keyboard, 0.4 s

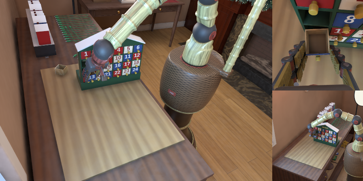R -166 630 823, -29 84 46, 84 -1 53, 49. Camera 778, 7 65 76, 99 -11 0

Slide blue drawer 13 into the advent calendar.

> a7 r3 w6 k3 e3 l2 x6
